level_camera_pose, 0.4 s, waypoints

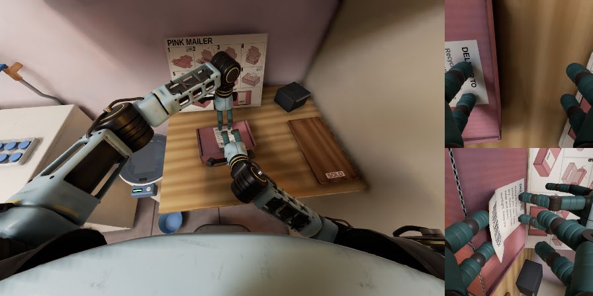R 23 438 308, -18 44 88, -9 -90 43, 44, tips 19 -35 131, 19 25 131, -19 25 131, -19 -34 131. L -2 457 442, -5 99 11, -20 -12 97, 91, tips 18 54 131, 19 -53 132, -19 -55 131, -19 54 131. Base. Head 0 58. Camera 1402, 0 85 53, 100 0 0
R506609327482544588491410543044t500500500i500500500m500500500r500500500 L500614361495599511480488597091t500500500i500500500m500500500r500500500 B500500500 E500500

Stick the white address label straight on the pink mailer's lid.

R505610328482544588491410543000t500523496i500473491m500473491r500531492 L499616362494599513480486597092i500499499m500511502
